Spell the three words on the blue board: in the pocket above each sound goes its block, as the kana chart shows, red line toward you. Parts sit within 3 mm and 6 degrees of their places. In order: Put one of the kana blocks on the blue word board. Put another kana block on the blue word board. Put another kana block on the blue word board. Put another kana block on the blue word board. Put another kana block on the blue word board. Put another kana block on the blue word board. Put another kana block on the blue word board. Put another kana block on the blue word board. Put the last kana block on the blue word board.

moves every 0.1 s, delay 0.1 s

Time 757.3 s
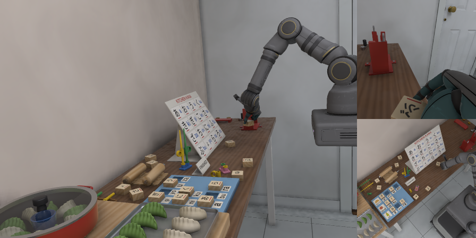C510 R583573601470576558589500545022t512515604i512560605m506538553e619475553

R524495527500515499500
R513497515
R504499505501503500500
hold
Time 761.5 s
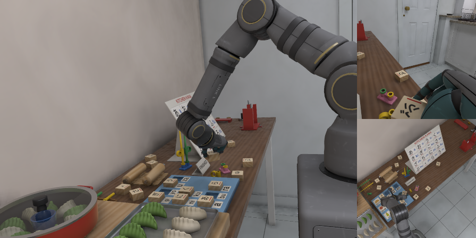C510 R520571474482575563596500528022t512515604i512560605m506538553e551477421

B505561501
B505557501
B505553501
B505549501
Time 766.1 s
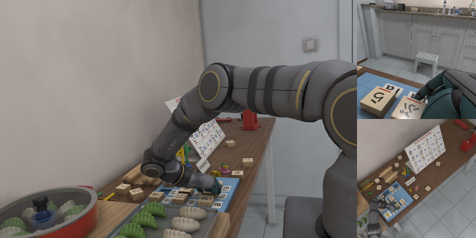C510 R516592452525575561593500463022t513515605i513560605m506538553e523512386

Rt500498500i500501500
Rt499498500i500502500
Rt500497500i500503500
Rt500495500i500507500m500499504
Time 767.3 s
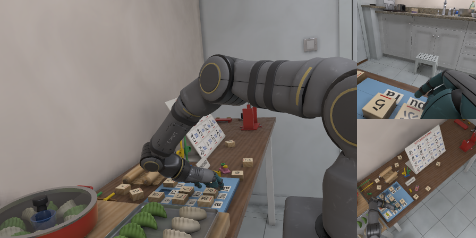C510 R516586452524575561593500463037t513505605i512574606m506536562e524506386

R515477470501493499500
R514491471501495499500
R508498481m500500501
hold
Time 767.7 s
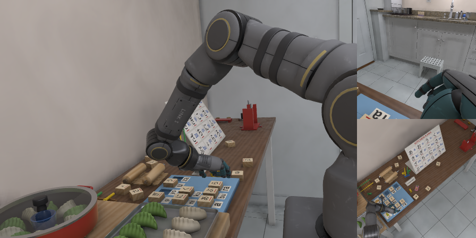C510 R521576443519574564596500471038t513505605i512574606m506536562e528489382

hold
hold
hold
B500495500
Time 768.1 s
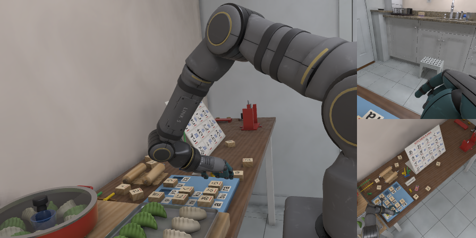C510 R521576441519574564596500471038t513504605i512574606m505536563e528488382

B500485500
B500473500
B501462500
B501453500
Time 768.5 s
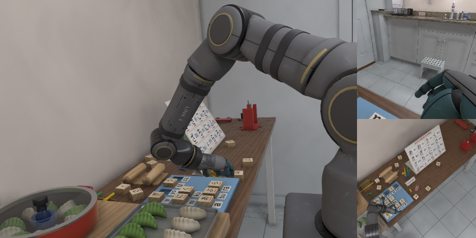C510 R523576446519574564596500471038t513504605i512574606m505536563e530488387

B501445500
R501500501 B500439500
B500434500
B501432500
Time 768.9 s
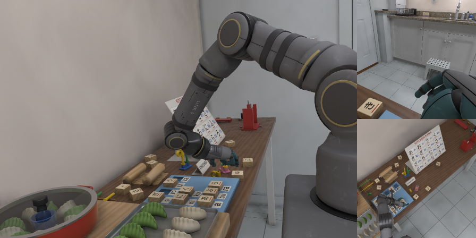C510 R531576467519574564596500471038t513504605i512574606m505536563e538488408

B501431500
B501433500
B501436500
B501441500
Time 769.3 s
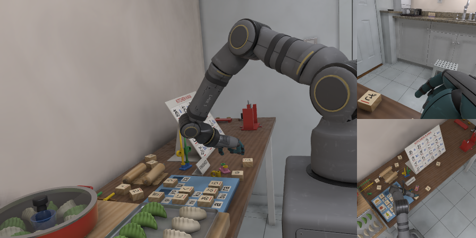C510 R542577495519574564596500471038t513504605i512574606m505536563e548488435

B500448500
B500456500
B500466500
B500477500
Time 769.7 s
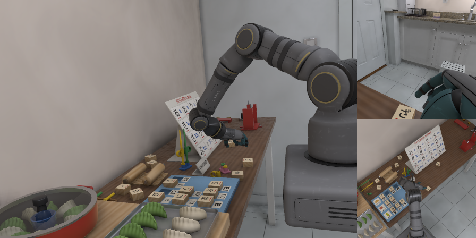C510 R550577516519575564596500471038t513504605i512574606m505536563e556488456

B500488500
hold
hold
hold
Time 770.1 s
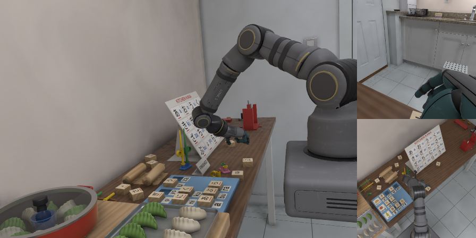C510 R552577522519575564596500471038t513504605i512574606m505536563e558488462

hold
R501501498
R503504488500498500500
R506509476501497500500
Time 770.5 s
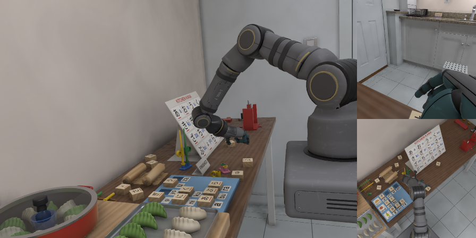C510 R552577521519574564596500471038t513504605i512574606m505536563e558488462

R507513468501496500500
R507515467501496500500
R505516473
R504514481
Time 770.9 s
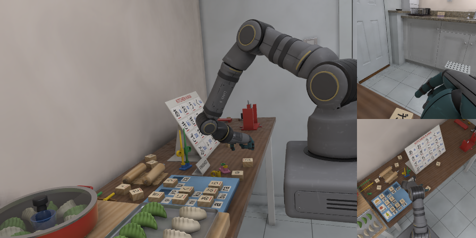C510 R554581511516574566597500476038t513504605i512574606m505536563e558485459

R503509490
R501504496
hold
hold
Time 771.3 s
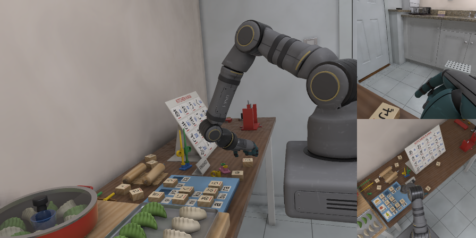C510 R556585506515573566597500477038t513504605i512574606m505536563e557485459

hold
R503507511t500499500i500501500
R506513522500500499500t500504500i501497500m500500499
R508517526t500501500i501500500m500501500
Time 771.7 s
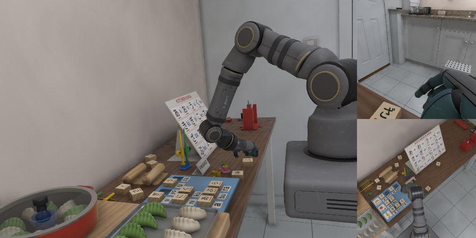C510 R556586508516574566597500477039t513504605i512574606m505536563e557486460

R507516523i500499500
R505513517t500505500i500495500m500500499
R503511512t500503500i500497500m499500500
R502509507i500497500
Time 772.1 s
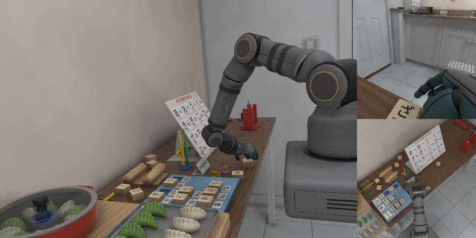C510 R558592516516574566597499477034t513507605i513571606m505537562e556493463

R502508505t500503500i500496500m500500501
R501505503
Ri500496500
Rt500503500i500495500
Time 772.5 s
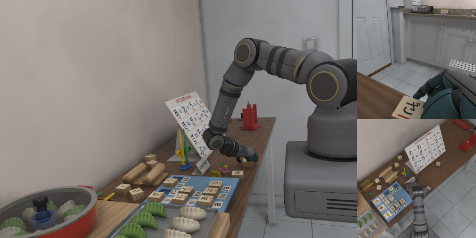C510 R559595518516573566597499477029t513510605i513567606m505537563e556496465

Rt500504500i500495500
Ri500494500
Rt500504500i500494500
Rt500500499i500498499
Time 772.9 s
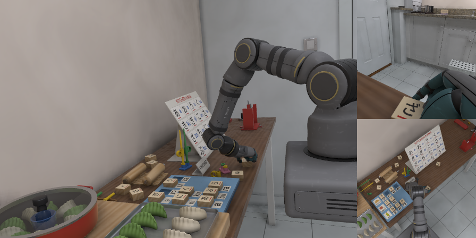C510 R559595518516573566597499477023t513513605i513562606m505537563e556496465

R500498500t500506499i500494499m500500499
R500487500t500511498i501490497m500500497
R500475500500499500500t500514498i501488497
R501475500500493500500t501513498m500500497
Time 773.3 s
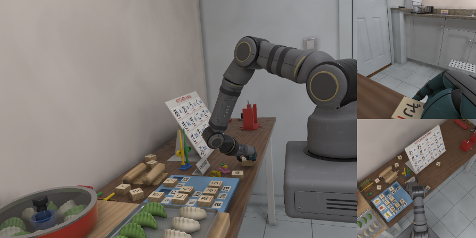C510 R559592518516573566597500477022t513514604i513560605m505537561e557495464

R502483499500486500500t501514498i501488498m500500497
R502491498500481500500
R502493497500479500500m500500497
R502493496499479500500
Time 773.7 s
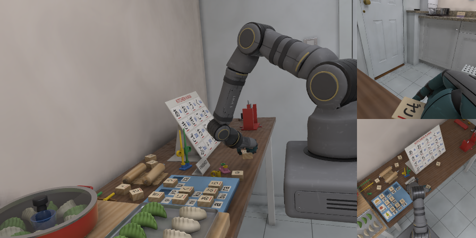C510 R559586518504573568600500495021t513515604i512560606m505537558e559486461

R502493496499479500500
R501493496500478500500t501512498i502487497m500500498
R501493496500478500500e509484492
R500492495500479500500e511485493
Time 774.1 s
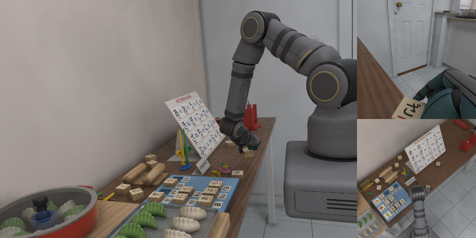C510 R559583516485574566597499523021t513515604i512560606m505537555e561479457

R499492494500479500500m500500498
R497493493500479501500
R496493493500478501500
R495492493500478500500
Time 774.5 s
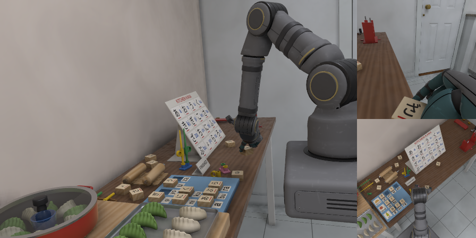C510 R558581514467574559587500548021t513515604i512560606m505537553e564474454

R493492494500478500500
R491492493500478500500
R489492493500479501500
R488492493500479500500
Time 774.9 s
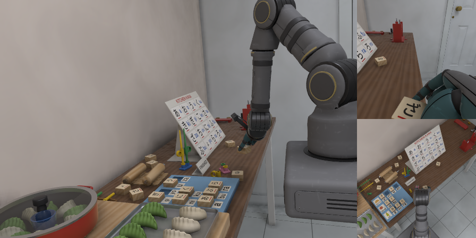C510 R555578511452574548570500571021t513515604i512560606m505537553e569470452

R486493493500478500500
R484493493500478500500
R482493493500478501500
R480493493500478501500
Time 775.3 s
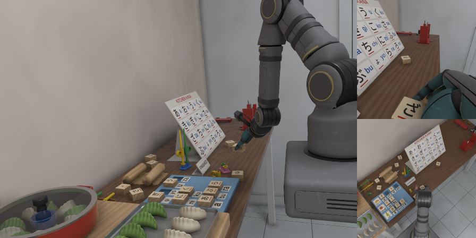C510 R549575507441574533548500588021t513515604i512560606m505537553e573467451

R479494493500478500500
R476494493500478500500
R475494493500478500500
R473495493500478501500
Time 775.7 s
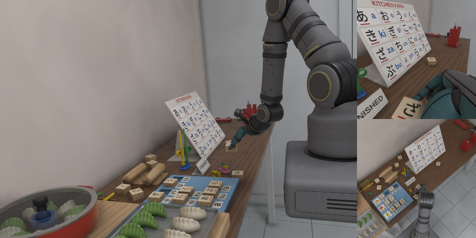C510 R541573504434574515522500598021t513515604i512560606m505537553e577466450

R472496494499478500500
R470496494499478500500
R469496494500478500500
R468497494500479501500
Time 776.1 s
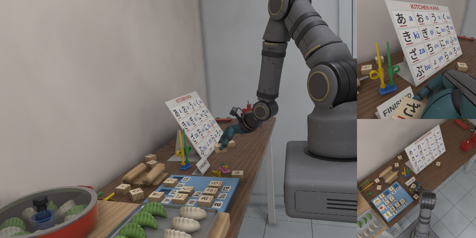C510 R530571501433574496494500600021t513515604i512560606m505537553e579466451

R467499495500479501500
R466500495500478500500
R466500496500478500500
R466501496500478500500
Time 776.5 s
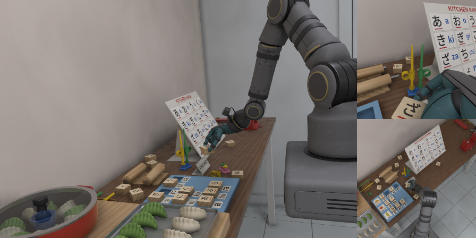C510 R518571497436574477467500594021t513515604i512560606m505537553e579469454

R466502496500479501500
R467504496500478500500
R468505497500478500500
R469507497500478500500
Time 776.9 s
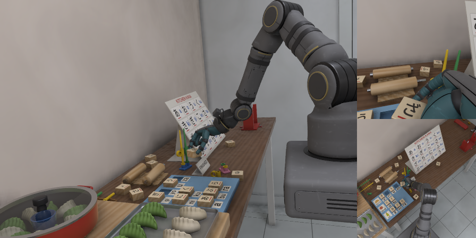C510 R506572495445573460442500581021t513515604i512560606m505537553e577474459

R470508497500479501500
R473510498500479501500
R476512499500479500500
R480514499500479500500
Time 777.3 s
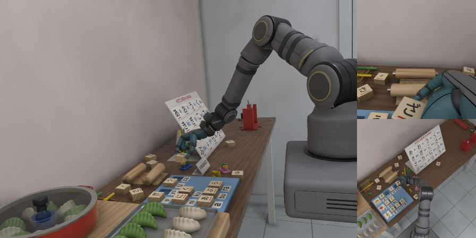C510 R496575494457573447422500562021t513515604i512560606m505537553e570482464

R484516499501480500500
R489517499501484500500
R493516499500488500500
R497511499500493500500
